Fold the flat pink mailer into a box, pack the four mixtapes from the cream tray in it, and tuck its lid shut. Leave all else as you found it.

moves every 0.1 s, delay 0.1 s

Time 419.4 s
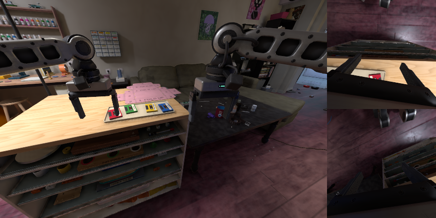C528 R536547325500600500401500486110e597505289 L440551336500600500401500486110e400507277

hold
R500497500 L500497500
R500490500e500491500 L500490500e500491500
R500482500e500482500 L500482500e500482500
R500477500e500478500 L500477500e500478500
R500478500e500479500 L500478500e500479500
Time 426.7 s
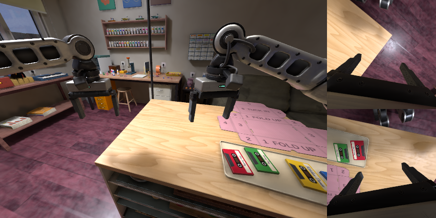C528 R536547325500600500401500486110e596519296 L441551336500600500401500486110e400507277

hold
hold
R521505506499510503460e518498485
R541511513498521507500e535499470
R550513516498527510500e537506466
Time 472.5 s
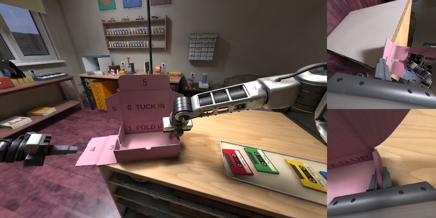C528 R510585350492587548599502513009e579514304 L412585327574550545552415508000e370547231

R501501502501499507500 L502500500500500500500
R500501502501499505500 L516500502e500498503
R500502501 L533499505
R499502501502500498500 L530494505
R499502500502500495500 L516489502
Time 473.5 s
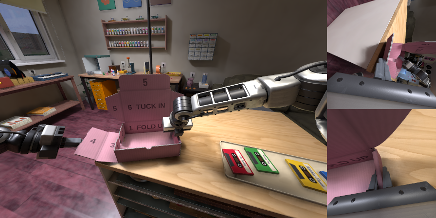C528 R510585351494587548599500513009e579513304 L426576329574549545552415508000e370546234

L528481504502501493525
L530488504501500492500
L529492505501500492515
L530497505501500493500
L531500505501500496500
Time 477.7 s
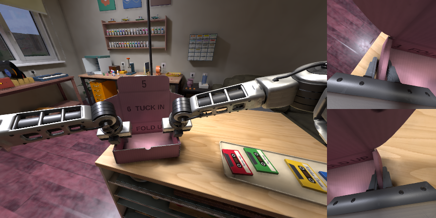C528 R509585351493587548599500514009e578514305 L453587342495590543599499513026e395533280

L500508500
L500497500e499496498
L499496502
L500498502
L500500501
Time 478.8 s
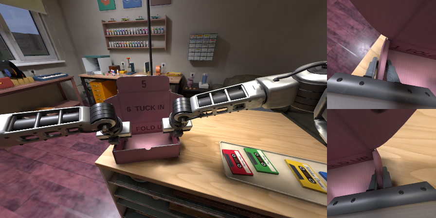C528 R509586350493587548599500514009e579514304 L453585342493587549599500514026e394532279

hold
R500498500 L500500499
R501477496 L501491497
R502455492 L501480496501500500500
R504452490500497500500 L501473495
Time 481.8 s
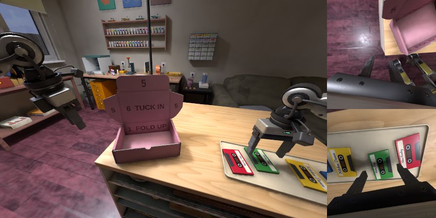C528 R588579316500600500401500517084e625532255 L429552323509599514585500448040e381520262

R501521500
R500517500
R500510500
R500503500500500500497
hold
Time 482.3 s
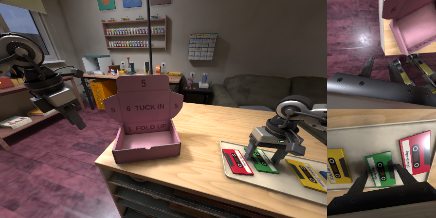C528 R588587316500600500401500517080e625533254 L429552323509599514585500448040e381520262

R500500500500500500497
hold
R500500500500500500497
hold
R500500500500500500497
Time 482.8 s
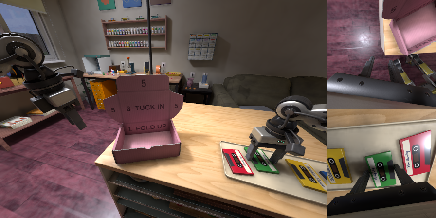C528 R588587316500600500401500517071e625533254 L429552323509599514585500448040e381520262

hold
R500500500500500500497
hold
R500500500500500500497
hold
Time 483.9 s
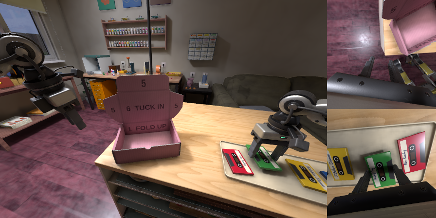C528 R588581316500600500401500517063e625533254 L429552323509599514585500448040e381520262

R482471503500499500500
R470482505499497500500e491483523
R457488508499496500500e487477531
R448491510500496500500
R444494510500496500500
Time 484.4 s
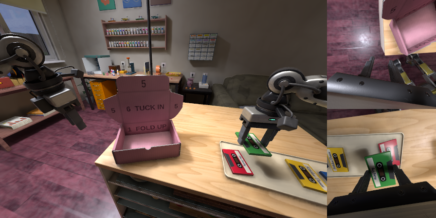C528 R572569319500600500401500513063e622526265 L429552323509599515585500448040e381520262

R442495510500496500500
R441495510500495501500
R442496510500495501500e462481538
R442497511500495501500
R441498511501495501500
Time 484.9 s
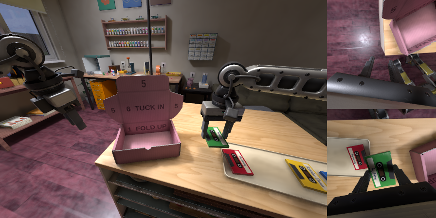C528 R541566325501600500400501504063e605515287 L429552323509599514585500448040e381520262

R441500510501496500500
R442500510500496500500e450492527
R442500511500495501500e448493522
R442501511500495501500
R442501511501495500500
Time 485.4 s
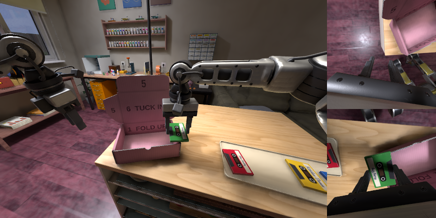C528 R509566331500600500400500496063e578509303 L429552323509599514585500448040e381520262

R441501510501495500500
R442501510500495501500
R442501511500495501500
R446500511501496500500
R467500506501498500500
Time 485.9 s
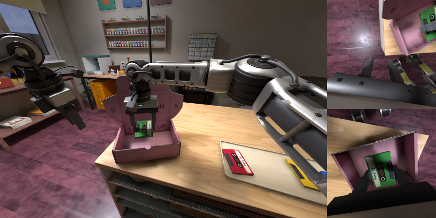C528 R477566336500600499401500487063e546512308 L429552323509599514585500448040e381520262

R489500503
hold
hold
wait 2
R501499501
R501499501
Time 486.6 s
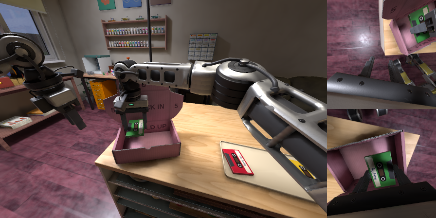C528 R471566337500600500401500486063e536513307 L429552323509599514585500448040e381520262

hold
hold
R500519500
R500538499e502513504
R500544499e500518505
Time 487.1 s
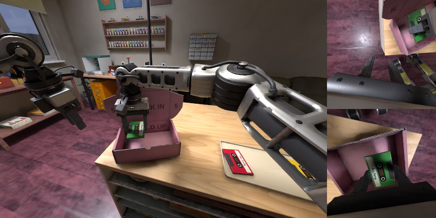C528 R471572338500600500401500486063e537515308 L429552323509599515585500448040e381520262

R500538499e501518504
R500529500e500515503
R500518500e500507501
R500508500e500502500
R500502500500500500513e500501500
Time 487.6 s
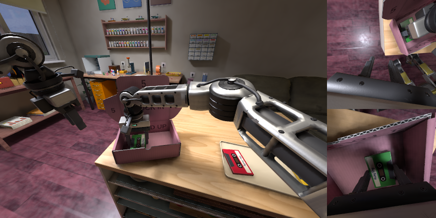C528 R471588337500600500401500486063e537522309 L429552323509599515585500448040e381520262

R500500500
hold
hold
R500496500
R500475500
R500453500
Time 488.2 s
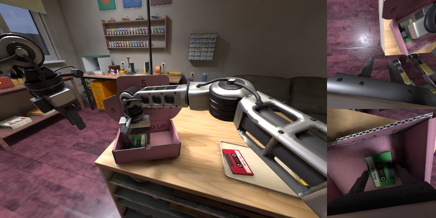C528 R471587337500600500401500486076e537522309 L429552323509599514585500448040e381520262

R502449500500502500500
R506460499500504500500
R514475497499509501500
R523486494498515502500
R539493491497526503500
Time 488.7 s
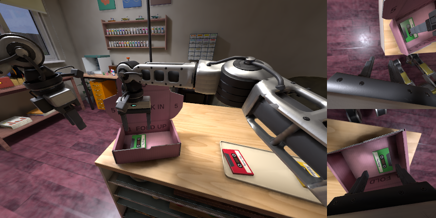C528 R474566337500600500400500493076e541512308 L429552323509599514585500448040e381520262

R551498488496536503500
R557500487496541503500e566490491
R558500486495543504500
R558499486495544504500
R558499487495545504500
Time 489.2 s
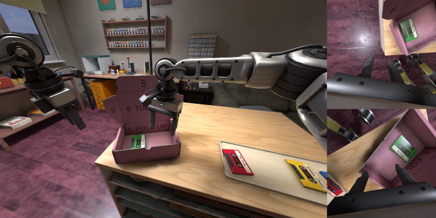C528 R501564330491600496417495555076e572508304 L429552323509599514585500448040e381520262

R557499487495544504500
R557500486495543503500
R558501486496541503500e553509458
R558502487497540503508
R558503487499539503500
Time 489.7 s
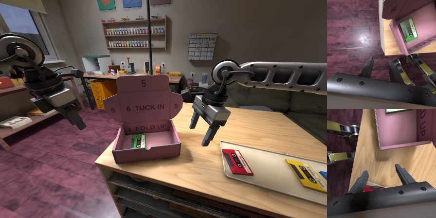C528 R532564322481598500483497599076e604511286 L429552323509599514585500448040e381520262

R558506487500538503500
R558509487502539503500
R558511487504541502500
R558511487504543502500
R559511487504544503500e508546445
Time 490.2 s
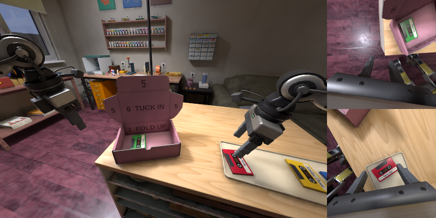C528 R563568315480596517555496583084e625529256 L429552323509599514585500448040e381520262

R559511488505545502500e501545448
R559511487505545502500e494539454
R559511487504544502500e492531456
R560512487504543502500e489526462
R560511487504541502500e488521468
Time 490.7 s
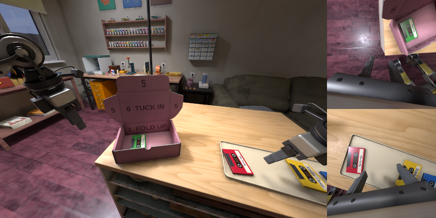C528 R594573307497593536599497515084e624552228 L429552323509599514585500448040e381520262

R556510487504537502500e489515475
R535507492502523500500e494507486
R513502498
hold
hold
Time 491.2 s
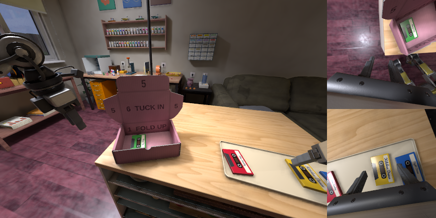C528 R616578302514591538593500464084e620559217 L429552323509599515585500448040e381520262

R499509501500500500497
R498519502
R499521501500500500496
R500517500e496506495
R500510500e497506498
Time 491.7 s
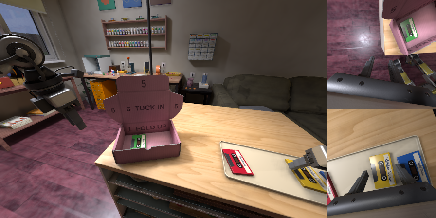C528 R615584303514591538593500464077e619559215 L429552323509599514585500448040e381520262

R500503500500500500497e499502500
Re500499500
R500500500500500500497
hold
R500500500500500500497
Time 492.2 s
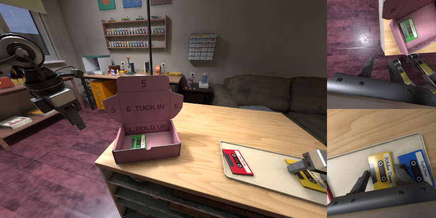C528 R615587303515591538593500464071e619560215 L429552323509599515585500448040e381520262

hold
R500500500500500500497
hold
R500500500500500500497
hold
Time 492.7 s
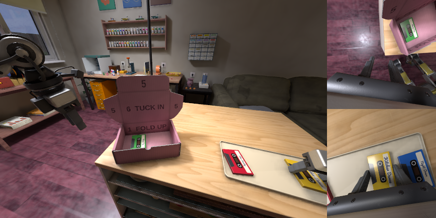C528 R615587303515591538593500464065e619560215 L429552323509599514585500448040e381520262

R500500500500500500497
hold
R500496500500500500497
R500478500
R499460500500500500497e508492516
R493461502500499500500
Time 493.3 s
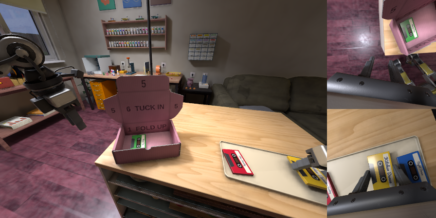C528 R615580303515591538593500464063e619559216 L429552323509599514585500448040e381520262

R486472504500498500500e509484516
R473483509500496500500e510479516
R461490512500495500500e509479524
R452494515500494500500e508478533
R447496517500494500500
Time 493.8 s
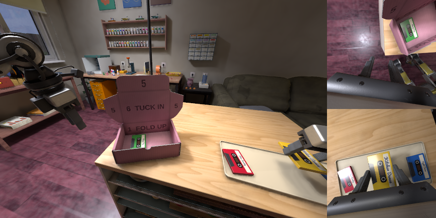C528 R601568307512591539595500470063e625550226 L429552323509599514585500448040e381520262

R445496517500493501500
R444496517500493501500
R444496517500493500500
R444497517500493500500
R444497517500493501500
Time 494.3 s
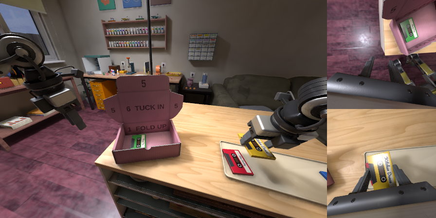C528 R571566316508591540598499482063e626533251 L429552323509599514585500448040e381520262

R444496518500493501500e474463552
R444496518500493501500
R445496518501493500500
R444498518500493500500
R444499518500493501500
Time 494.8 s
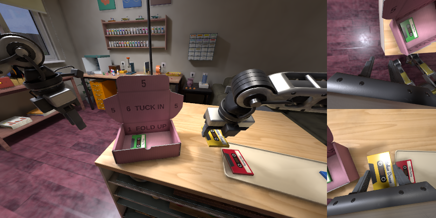C528 R541564326503591540600499495063e611515280 L429552323509599514585500448040e381520262

R444500517500493501500e454486535
R444500518501493501500e452488531
R444500518501493500500e451492527
R445501518501493500500e451496523
R445501518501493501500e451499519
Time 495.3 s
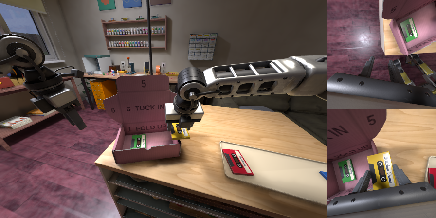C528 R510565336497592540600499508063e585507299 L429552323509599514585500448040e381520262

R448500517500494501500
R468499511500496500500
R490499505501498500500
hold
hold
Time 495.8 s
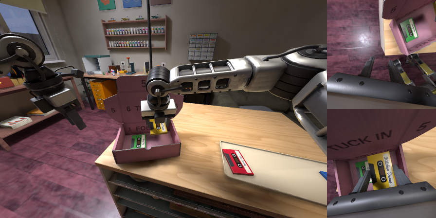C528 R493565341494591540599500515063e566507306 L429552323509599514585500448040e381520262

R500519501
R500537501
R500544501
R499539501
R499529501
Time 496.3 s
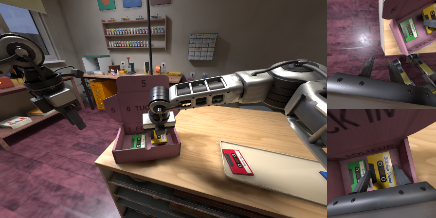C528 R493580342494591540599500515063e566514308 L429552323509599514585500448040e381520262

R500518501
R501508500
R500502499500500500513
hold
R500500500
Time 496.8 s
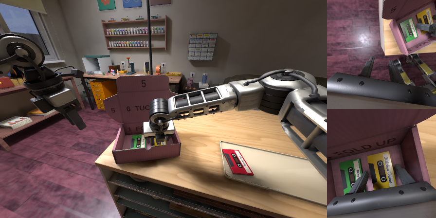C528 R493587342494591540599500515076e565518309 L429552323509599514585500448040e381520262

hold
R501496500
R501476497e503485496
R501455493e505474492
R503452491500501500500
R506462491499501500500
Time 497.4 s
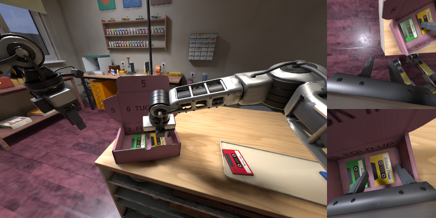C528 R493577340494591540599500515076e566512307 L429552323509599514585500448040e381520262

R512475492498501500500
R520486489498502500500
R535494485497503500500
R547498480496505500500
R553499478495505499500
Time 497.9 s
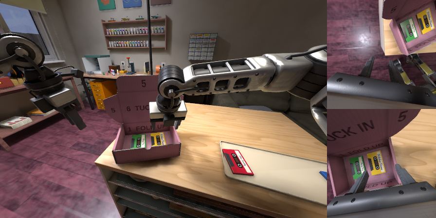C528 R503564334495592538599501512076e577507302 L429552323509599514585500448040e381520262

R553499477495505499500e546503475
R553500478495506499500e546506471
R553501478495506499500e545511468
R553505478494505499500e543518466
R552509478494505500508e541522462
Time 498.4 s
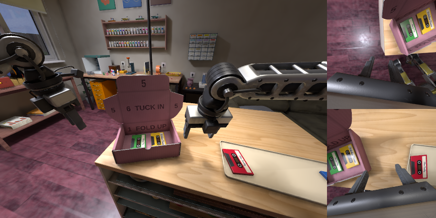C528 R531564322499595530600501502076e602510288 L429552323509599514585500448040e381520262

R551517478495505500500e538526458
R549523479495505499500
R547527480495505499500
R542528482496504500500
R526518489498503500500
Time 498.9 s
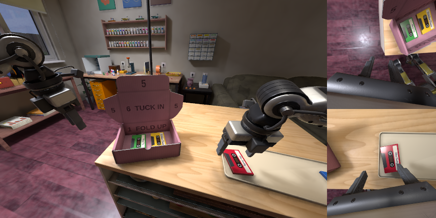C528 R558574310501598521600500492084e621525265 L429552323509599514585500448040e381520262

hold
hold
hold
R500500500
hold
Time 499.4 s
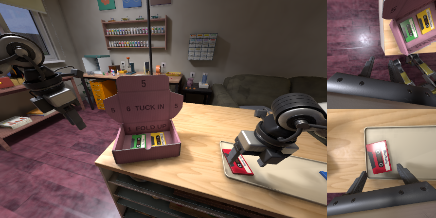C528 R565578307502598519599500490084e624530257 L429552323509599514585500448040e381520262

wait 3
R501509501500500500497
R501517501
R501516501
R501512500500500500497
R500510500
